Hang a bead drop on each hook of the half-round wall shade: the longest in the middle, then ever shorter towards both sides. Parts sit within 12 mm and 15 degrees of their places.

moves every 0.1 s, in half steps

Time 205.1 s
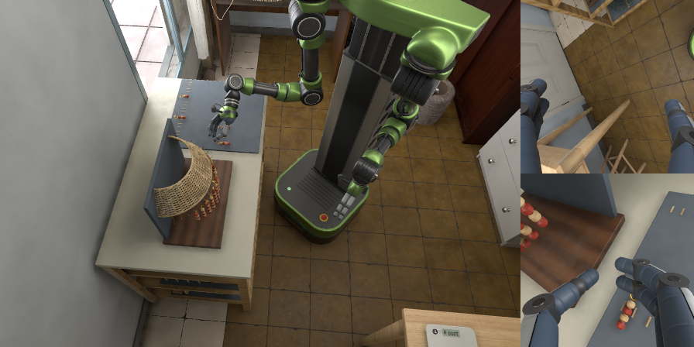C559 R452808483447573456454520587018t500482645i512517646m488517646e557788529 L588829406468585458551553568126t500575645i512426647m488426646e648778486

R517520517517522464500
R519522517517522464500
R519522512518524466500
R519522512518524466500
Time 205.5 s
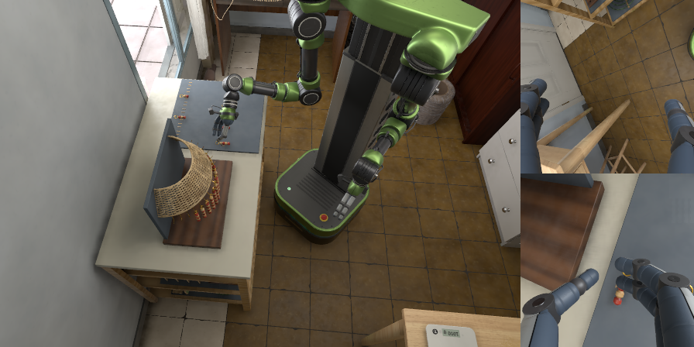C559 R456813486460587471471518594018t500482645i512517646m488517646e555789530 L588829406468585458551553568126t500575645i512426647m488426646e648778486

R520522510518524466500
R520522510515524465500
R519522506515524465500
R518522504516524467500
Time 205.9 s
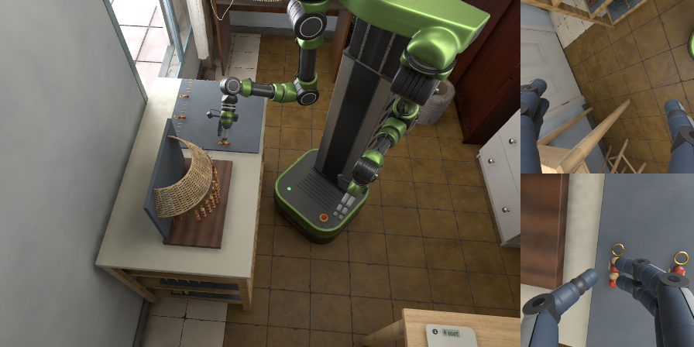C559 R460817488477596485489513599018t500482645i512517646m488517646e552789530 L588829406468585458551553568126t500575645i512426647m488426646e648778486

R518520502516524469500
R518520502514522469500
R513516500512518474500
R510512498510514480500
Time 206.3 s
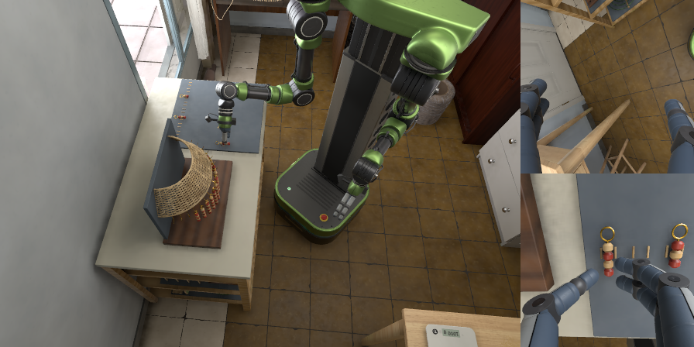C559 R463821488495600497505504600018t500482645i512517646m488517646e547790529 L588829406468585458551553568126t500575645i512426647m488426646e648778486

R506508500
R503502501502504495500
R503500501
hold
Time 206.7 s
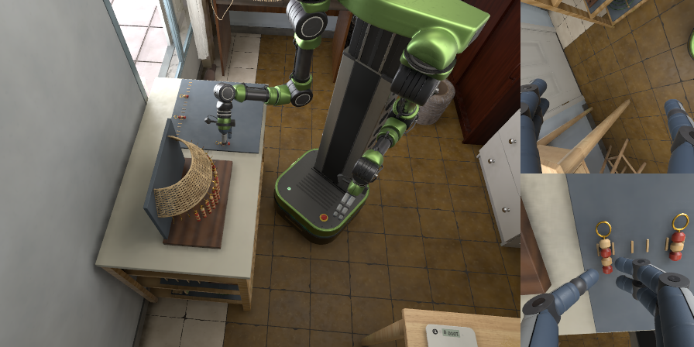C559 R464822488500600499509501600018t500482645i512517646m488517646e545790529 L588829406468585458551553568126t500575645i512426647m488426646e648778486

hold
hold
R502510499
R502522499
R502528499
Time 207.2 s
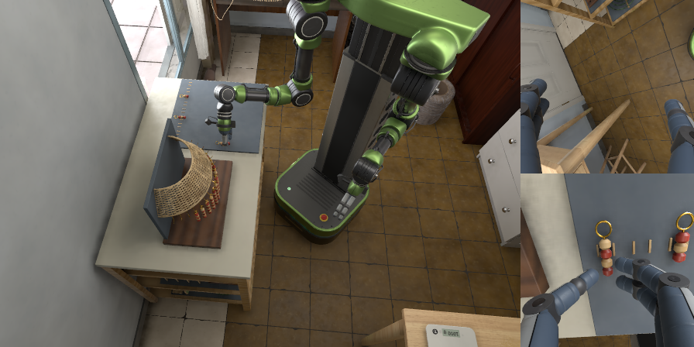C559 R464824488500600499509501600018t500482645i512517646m488517646e546790529 L588829406468585458551553568126t500575645i512426647m488426646e648778486

R502528499
R502522499
R500516500
hold
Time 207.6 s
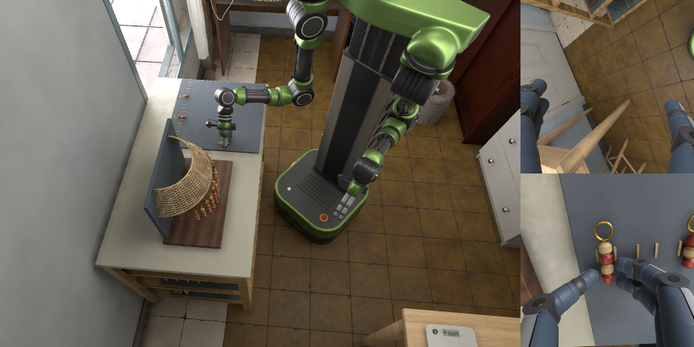C559 R464828488500600499509501600018t500482645i512517646m488517646e547790529 L588829406468585458551553568126t500575645i512426647m488426646e648778486

hold
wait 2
Rt500504499i500497499m500497499
Rt500505498i500496499m500496499
hold
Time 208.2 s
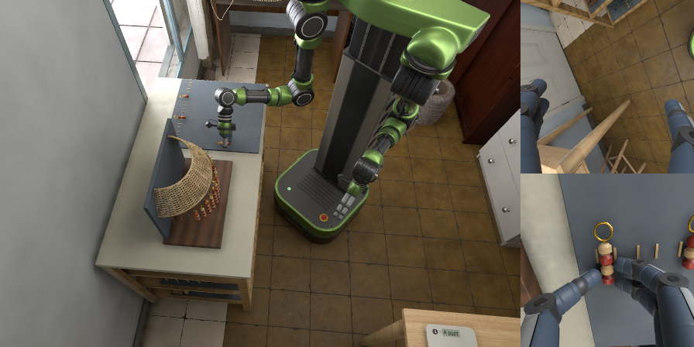C559 R464829488500600499509501600013t500485644i512516646m488514646e547790529 L588829406468585458551553568126t500575645i512426647m488426646e648778486

R502496499t500503499
R500488494
R490486489
R470490487t500502500m500498500
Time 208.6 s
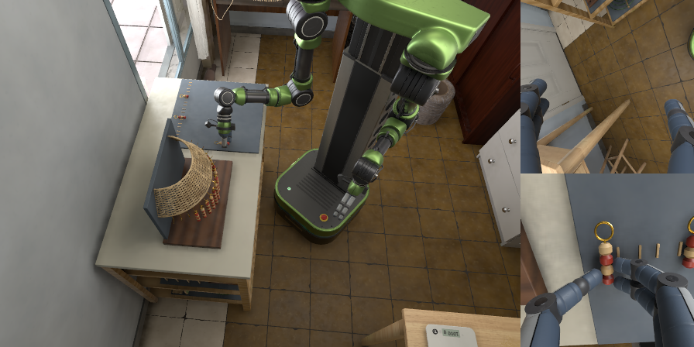C559 R463827487500600499509501600011t500486644i512514646m488514646e546790529 L588829406468585458551553568126t500575645i512426647m488426646e648778486

R464502489
R475514494i500498500
R489514500t500503499i500497499m500497499
R499500503
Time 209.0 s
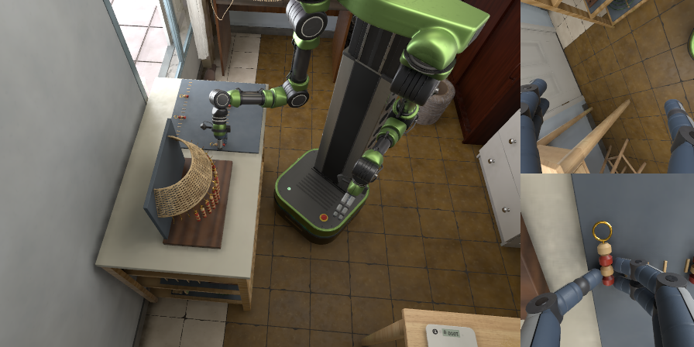C559 R458829486500600499509501600011t500486644i512514646m488513646e541790528 L587829406468585458551553568126t500575645i512426647m488426646e648778486

R501480502t500502500i500498500
R502460499i500499500m500498500
R502458499t500501500m500499500
R502472499t500502500m500498500
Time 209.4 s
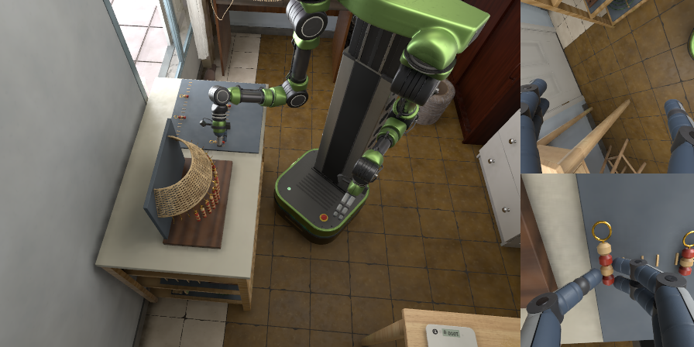C559 R458823486500600499509501600011t500486645i512514646m488514646e540790527 L588829406468585458551553568126t500575645i512426647m488426646e648778486

Rt500502499i500498500
hold
Rt500503499m500497499
hold
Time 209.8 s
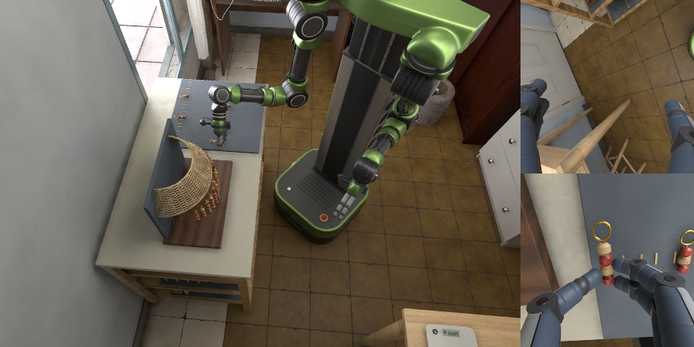C559 R458822486500600499509501600010t500486645i512514647m488513646e540790527 L588829406468585458551553568126t500575645i512426647m488426646e648778486

R504496494497500503500
R508490480495498508500t500502499
R517484464488496515500
R522480449483494519500
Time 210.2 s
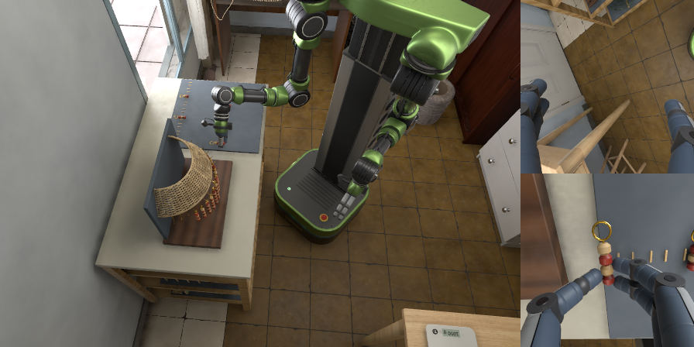C559 R460820481494600495507506600010t500486645i512514647m488513646e542790528 L588829406468585458551553568126t500575645i512426647m488426646e648778486

R528480437480492522500
R530480430478492527500
R534482424477492530500
R536486423474492533500
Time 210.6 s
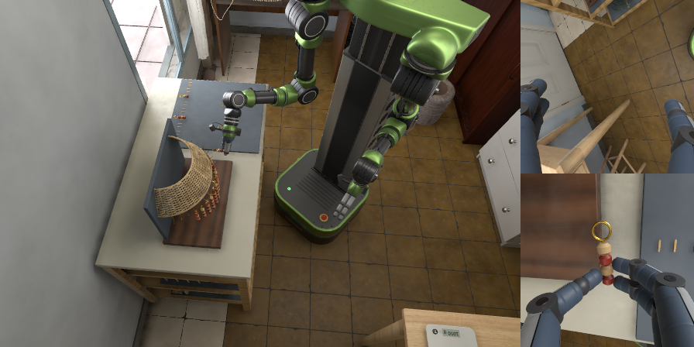C559 R465817468478596481500520598010t500486644i512514647m488513646e551789532 L588829406468585458551553568126t500575645i512426647m488426646e648778486

R536490423474492533500
R537494425472492535500
R534496430472494535500
R533498439472496535500
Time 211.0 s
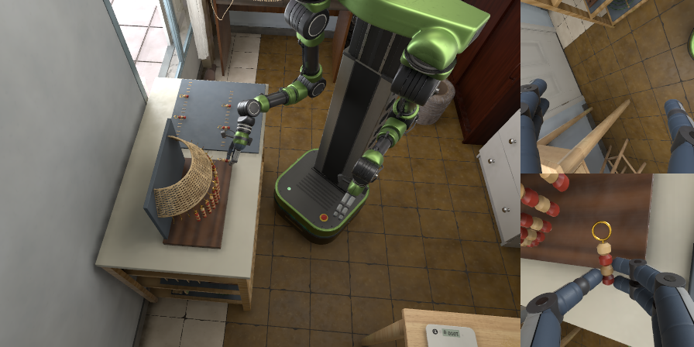C559 R471816454460584464490534593010t500486644i512514647m488513646e559787540 L588829406468585458551553568126t500575645i512426647m488426646e648778486

R529500449472500535500
R523500458475502537500
R516500467477506536500
R507500472479508535500
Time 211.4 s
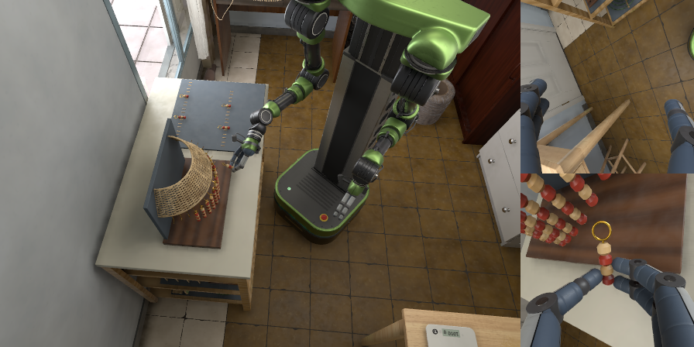C559 R474815446442567454482545587010t500486644i512514647m488513646e563785549 L588829406468585458551553568126t500575645i512426647m488426646e648778486

R503500478482512534500
R500500481486516533500
R496500484493520532500
R496500489496524531500
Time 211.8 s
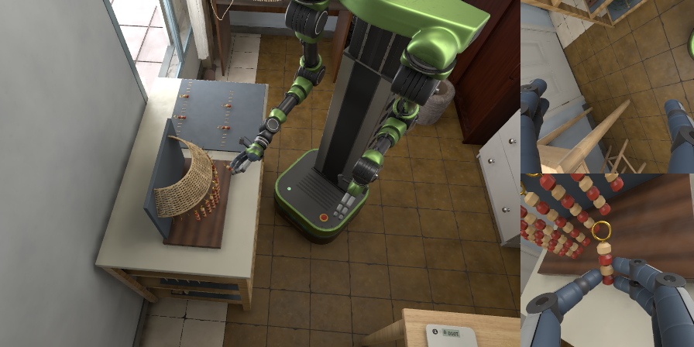C559 R474815443425550456481548586010t500486644i512514647m488513646e560784553 L588829406468585458551553568126t500575645i512426647m488426646e648778486

R494498489498526529500
R492496490498528529500
R490496491499528526500
R491498493502530525500
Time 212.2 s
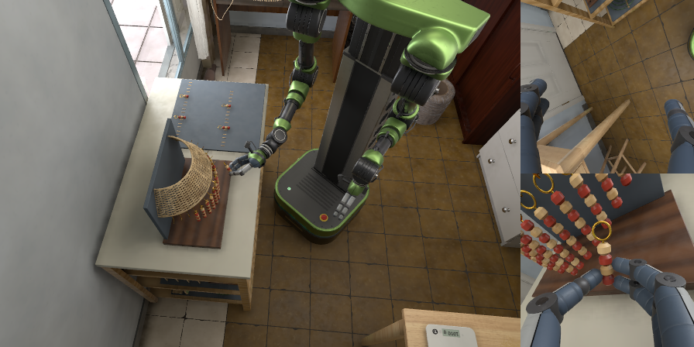C559 R472814441413537468487546588010t500486644i512514647m488513646e553786552 L588829406468585458551553568126t500575645i512426647m488426646e648778486

R491498493504534522500
R493500492507536519500
R494498489509538514500
R496496489510538511500
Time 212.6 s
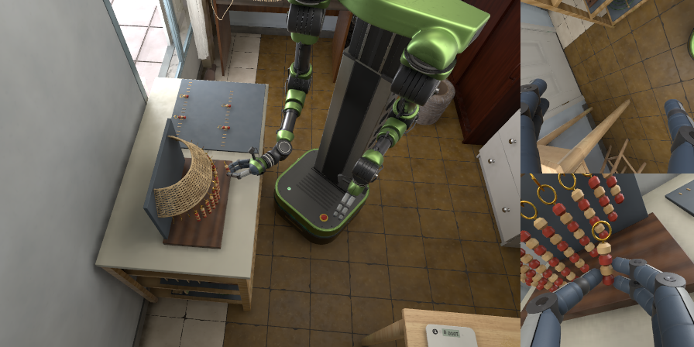C559 R470814440404525492503542591010t500486644i512514647m488513646e547788543 L588829406468585458551553568126t500575645i512426647m488426646e648778486

R500494487512540509500
R503490484515542507500
R506486481516544503500
R508482480515544501500
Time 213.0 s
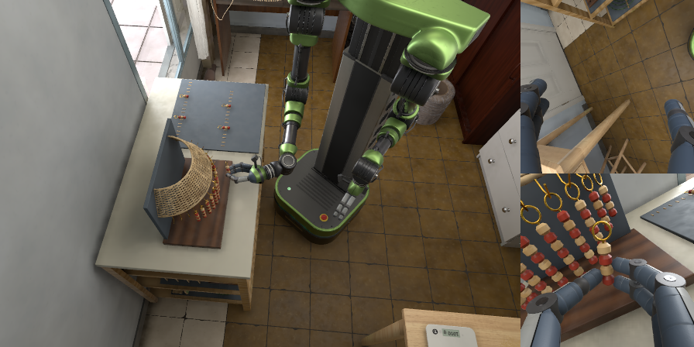C559 R471812438404520520526534590010t500486644i512514647m488513646e542790528 L588829406468585458551553568126t500575645i512426647m488426646e648778486

R509480478516542498500
R511478477516542498500
R510476475518542496500
R511472477517542494500
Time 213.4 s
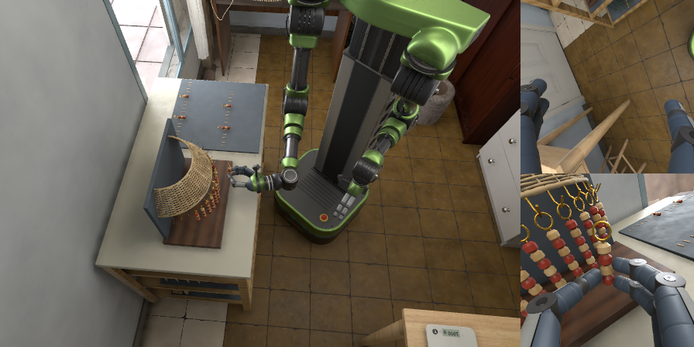C559 R473808434413518546550524583010t500486644i512514647m488513646e540788509 L588829406468585458551553568126t500575645i512426647m488426646e648778486

R509472478517540494500
R508474482516538492500
R507476485514536493500
R509478488512530493500
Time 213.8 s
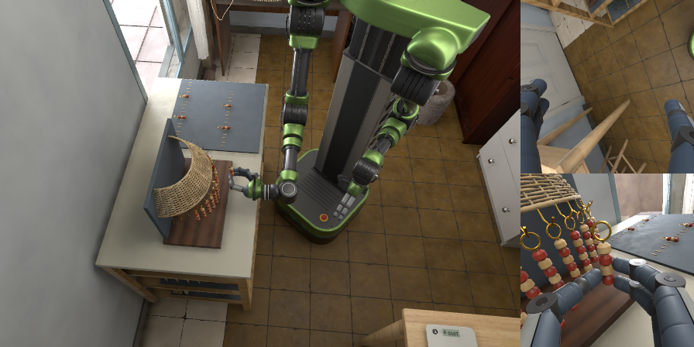C559 R474804431427515567569513571010t500486644i512514647m488513646e538782492 L588829406468585458551553568126t500575645i512426647m488426646e648778486

R507482491509522497500
hold
hold
hold
hold
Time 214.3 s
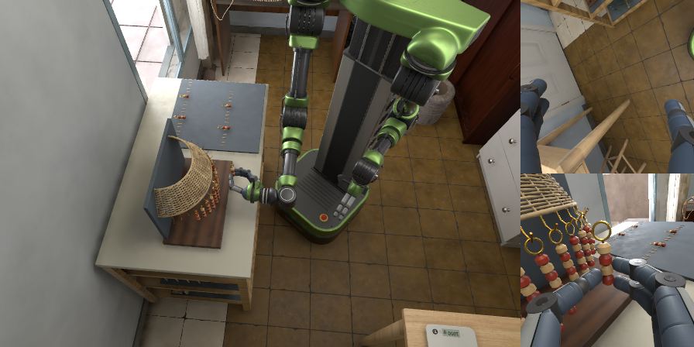C559 R475802430433514573574510567010t500486644i512514647m488513646e537779485 L588829406468585458551553568126t500575645i512426647m488426646e648778487

hold
hold
R499500504
hold
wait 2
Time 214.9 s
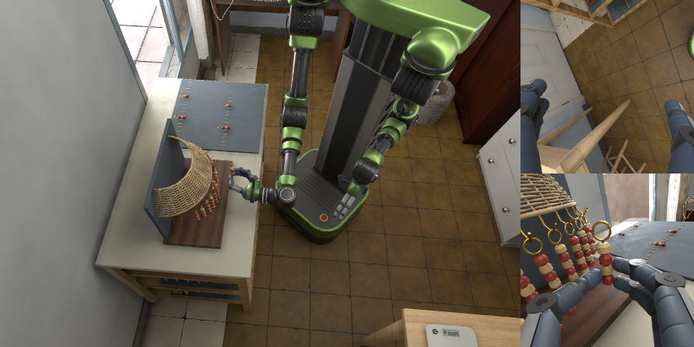C559 R475802430433514573574511567010t500486644i512514647m488513646e537779485 L588829406468585458551553568126t500575645i512426647m488426646e648778486

hold
B505504500
B514512500
B525521500
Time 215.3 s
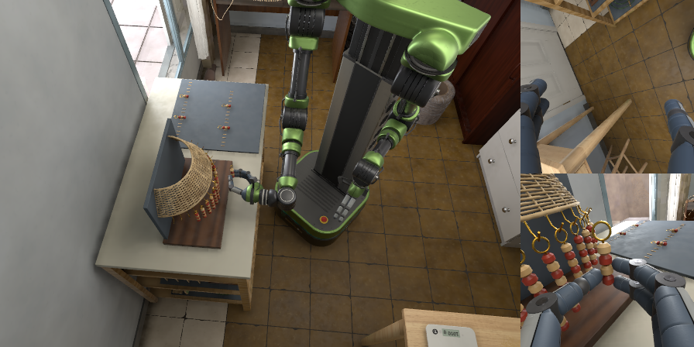C559 R475802427432514572574511567010t500486644i512514647m488513646e537779482 L587829402468585457551553567126t500575645i512426647m488426646e647778483

B534528499
B540533499
B545537500
B547540500
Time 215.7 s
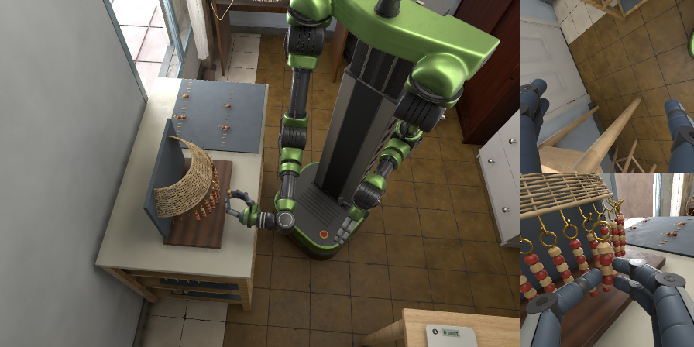C559 R472802401433514573574511567010t500486644i512514647m488513646e534779460 L585829377468585458551553568126t500575645i512426647m488426646e645778461

B547540499
B545538499
B542534500
B536529500
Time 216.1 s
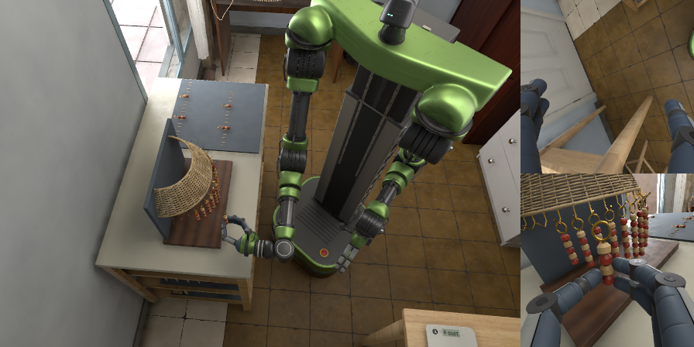C559 R470802376433514573574510566010t500486644i512514647m488513646e532779434 L583830351468585458551553568126t500575645i512426647m488426646e643778435

B527523499
B518515499
B508507500
hold
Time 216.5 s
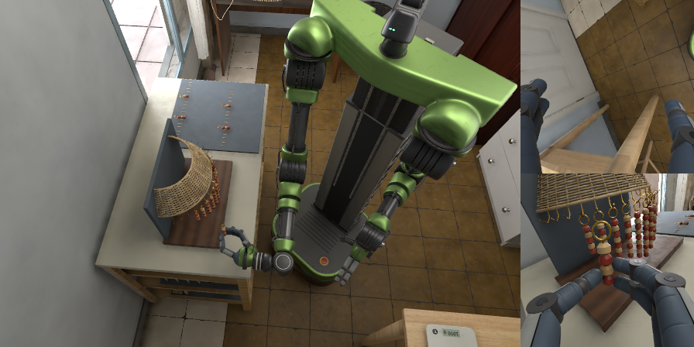C559 R469802368433514573574510566010t500486644i512514647m488513646e531780424 L582830343468585458551553568126t500575645i512426647m488426646e642778424

hold
hold
hold
hold
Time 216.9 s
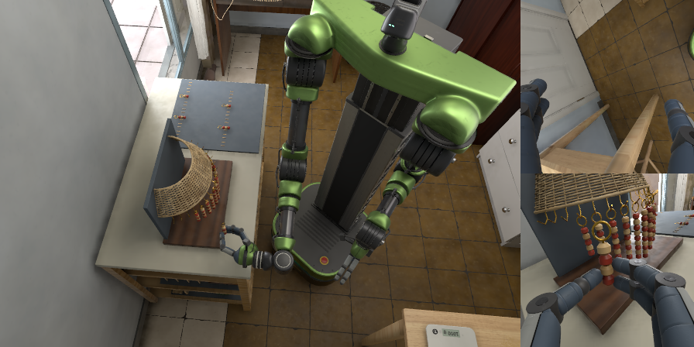C559 R469802368433514573574511566010t500486644i512514647m488513646e531779423 L582829343468585458551553568126t500575645i512426647m488426646e642778424

hold
hold
hold
hold
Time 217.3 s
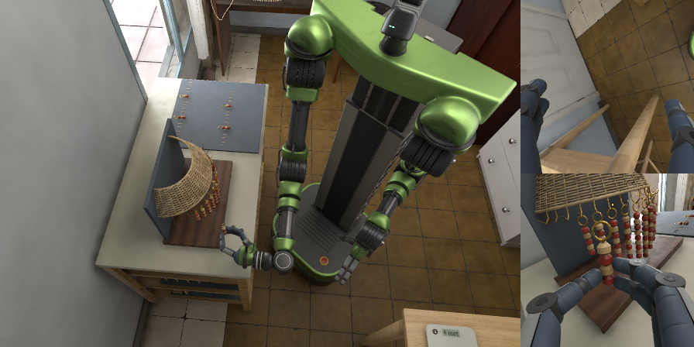C559 R469802368433514573574511566010t500486644i512514647m488513646e531779423 L582829343468585458551553568126t500575645i512426647m488426646e642778424

hold
hold
R470494500502506499500
R440490498506514498500
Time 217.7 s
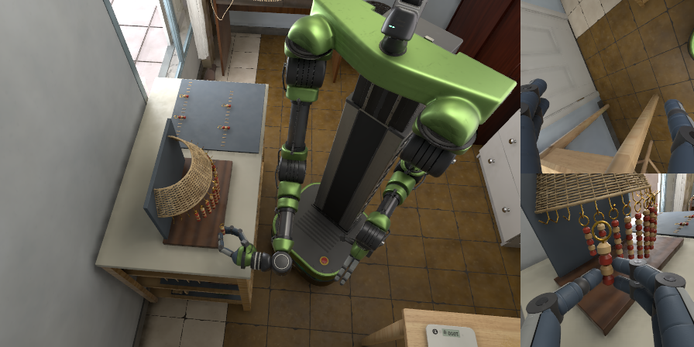C559 R467802368434513574575510565010t500486644i512514647m488513646e531779422 L582829343468585458551553568126t500575645i512426647m488426646e642778424

R412484498508522497500
R399482498509524495500
R401480502509522495500
R414482503507518495500
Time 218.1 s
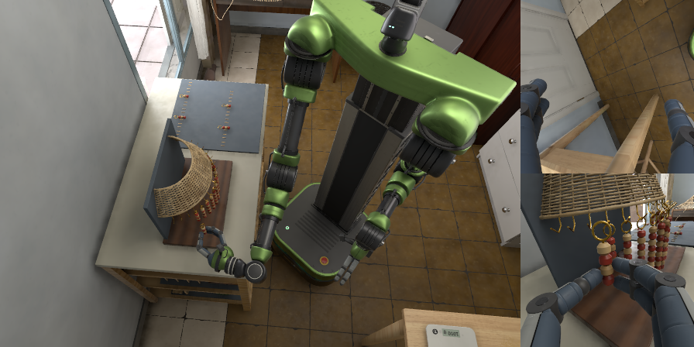C559 R449799368446510584584504554010t500486644i512514647m488513646e521770411 L582829343468585458551553568126t500575645i512426647m488426646e642778424

R446486504503510497500
R476492504
hold
hold
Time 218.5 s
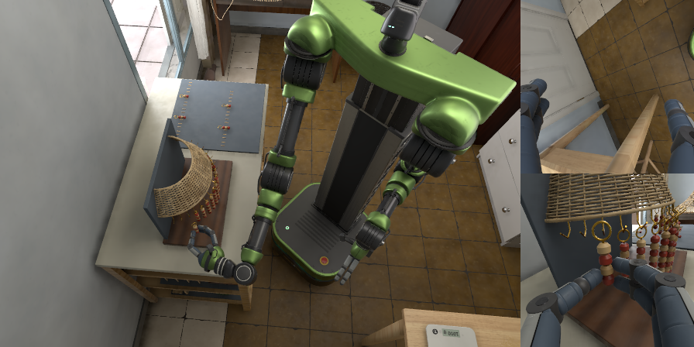C559 R445798368449510585586503551010t500486644i512514647m488513646e516766407 L582829343468585458551553568126t500575645i512426647m488426646e642778424

hold
hold
hold
R494500513
R489502523
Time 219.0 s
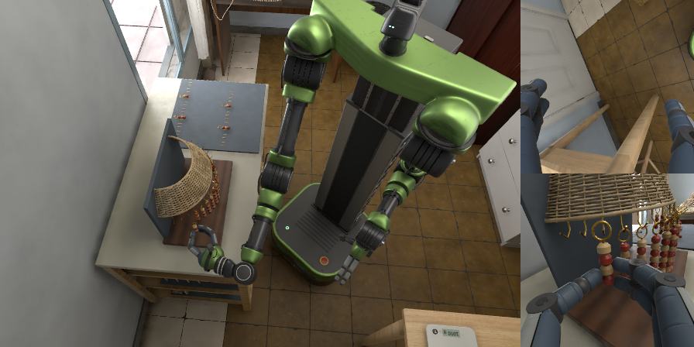C559 R444798369449510585586503551010t500486644i512514647m488513646e516766407 L582829343468585458551553568126t500575645i512426647m488426646e642778424

R484504531
R484504531
R483506530
R486508526
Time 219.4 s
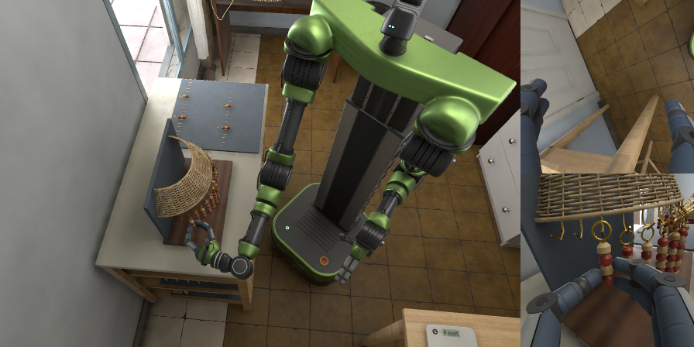C559 R441799374449510585586503551010t500486644i512514647m488513646e516770412 L582829343468585458551553568126t500575645i512426647m488426646e642778424

R489512523
R492512518
R493512515
R496512512
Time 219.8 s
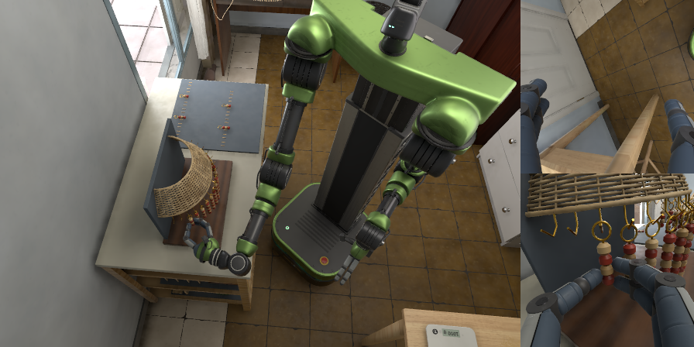C559 R439801377449510585586503551010t500486644i512514647m488513646e515771414 L582829343468585458551553568126t500575645i512426647m488426646e642778424

R498508507
Rt500501500
hold
R501500502
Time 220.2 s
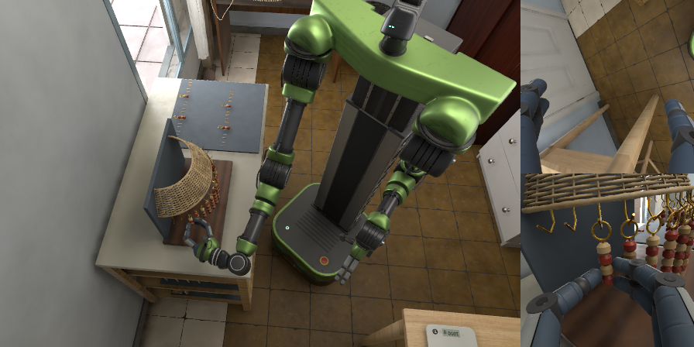C559 R439802377449510585586503551011t500486645i512514647m488513646e515771415 L582829343468585458551553568126t500575645i512426647m488426646e642778424

hold
Rm500498499
R502498499t500501500i500499500m500499500
R503498497t500499500i500501500m500501500
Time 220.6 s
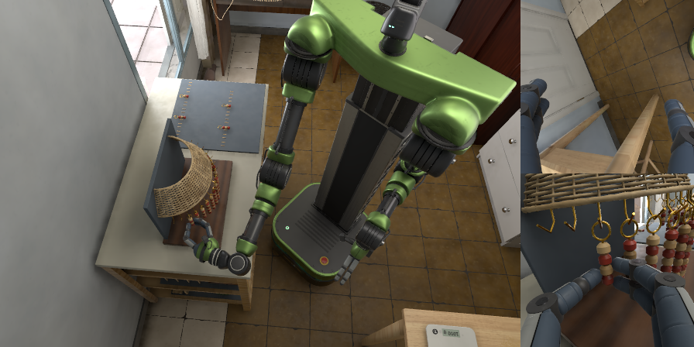C559 R439802377449510585586503551011t500485645i512514647m488513646e515771414 L582829343468585458551553568126t500575645i512426647m488426646e642778424

R509498488t500498500i500503500m500503500
R516498479t500498500
R526498461
R534498445498498501500t500499500m500502500
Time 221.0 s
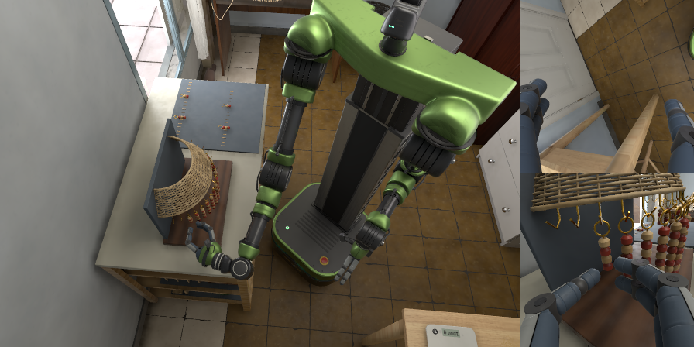C559 R442803372449510585586503551016t500483645i512516647m488516646e515769411 L582829343468585458551553568126t500575645i512426647m488426646e642778424

R537502438494492502500t500499500i500501500
R537504442491486503500
R534508447487478505500
R532512452485472505500
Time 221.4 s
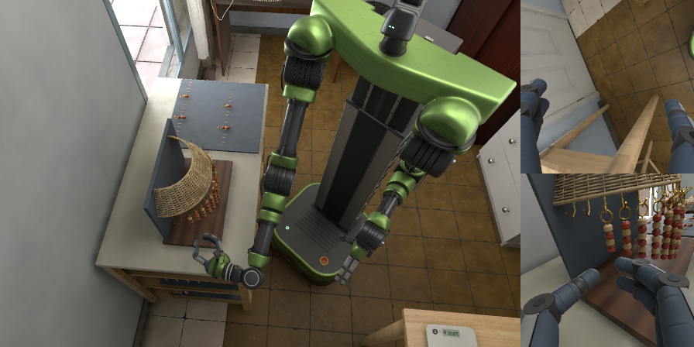C559 R448804361440513579580508559017t500483645i512517647m488517646e518763403 L582829343468585458551553568126t500575645i512426647m488426646e642778424

R529516458481468505500
R527518463479464506500
R523518468477462506500
R520518474479460506500
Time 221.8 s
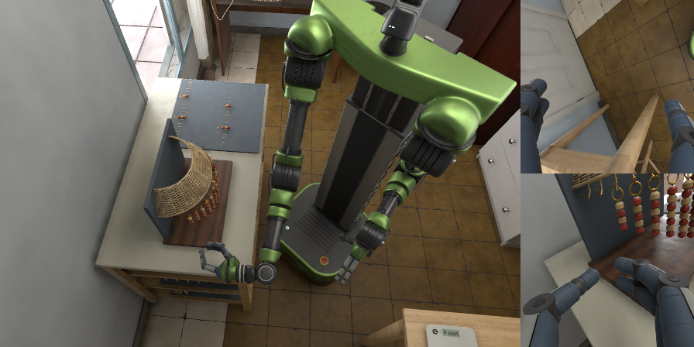C559 R453807353424520561565519574017t500482645i512517647m488517646e524771411 L582829343468585458551553568126t500575645i512426647m488426646e642778424

R520516480479460506500
R520516484479460506500
R518514491478460504500
R518514496478460504500
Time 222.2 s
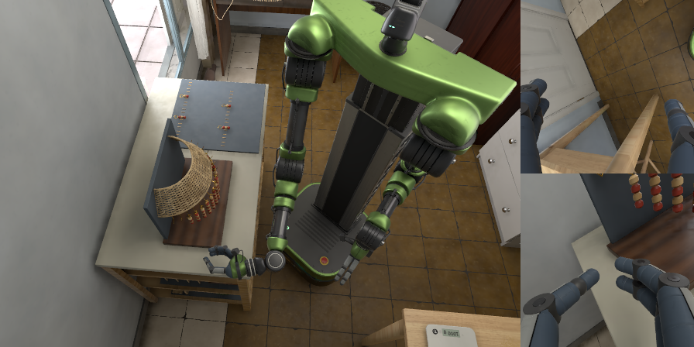C559 R456811350411525537544532584017t500482645i512517647m488517646e529779424 L582829343468585458551553568126t500575645i512426647m488426646e642778424

R518512502477460502500
R519512506477460500500
R519508510477460500500
R518508515478460497500
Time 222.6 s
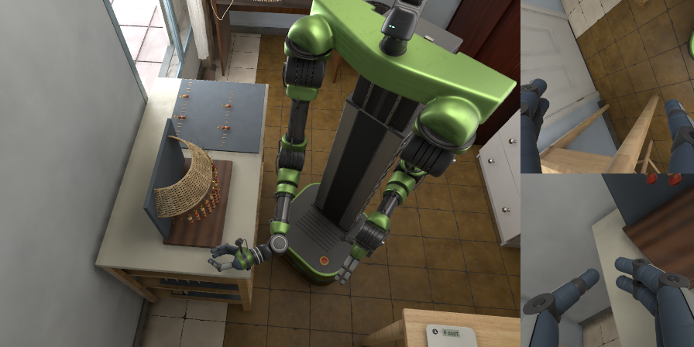C559 R459813350405529510522544587017t500482645i512517647m488517646e532786440 L582829343468585458551553568126t500575645i512426647m488426646e642778424

R518504521480460497500
R520504525481460494500
R519500529480462490500
R520500531481462488500
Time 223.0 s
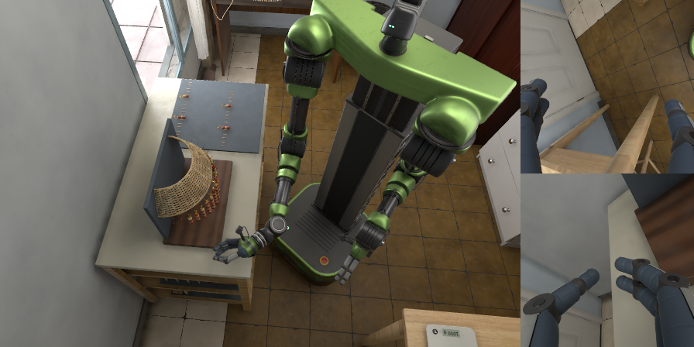C559 R462813353407533482504555584017t500482645i512517647m488517646e535789458 L582829343468585458551553568126t500575645i512426647m488426646e642778424

R521498535482462485500
R522498537486462484500
R522498537491466480500
R521498535494470479500
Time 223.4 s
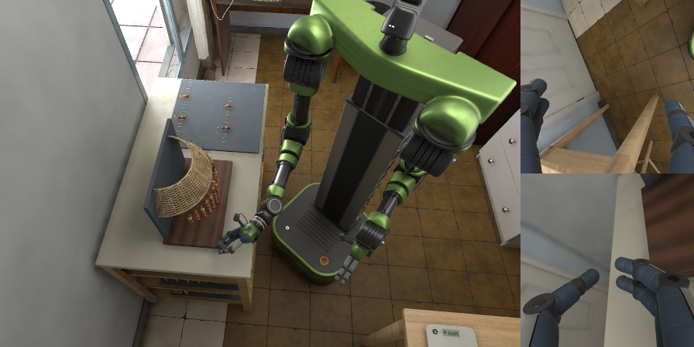C559 R466814359418541459492562578017t500482645i512517647m488517646e540789474 L582829343468585458551553568126t500575645i512426647m488426646e642778424

R520498531497474480500
R516498526498480482500
R511498517
hold
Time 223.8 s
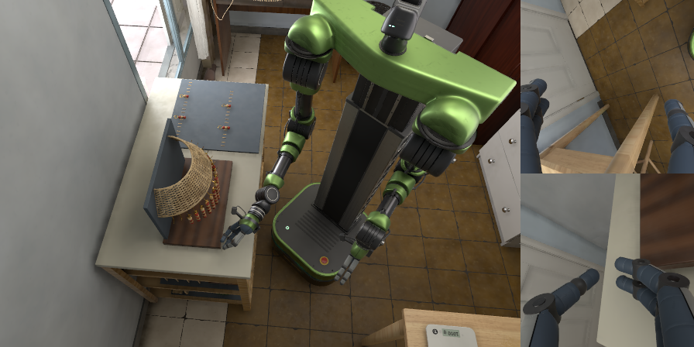C559 R469814363428548450490563577017t500482645i512517647m488517646e544788481 L582829343468585458551553568126t500575645i512426647m488426646e642778424

R503500501500498500500
R500500500
hold
hold
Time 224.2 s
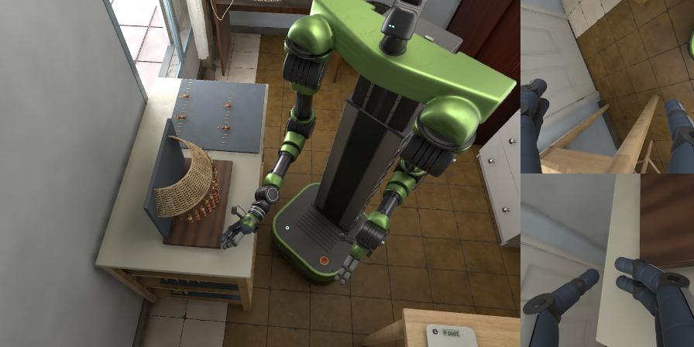C559 R469814363428548450489563577017t500482645i512517647m488517646e545788482 L582829343468585458551553568126t500575645i512426647m488426646e642778424

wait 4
R502498499
hold
hold
hold
R500500500 B498498500
B492493500
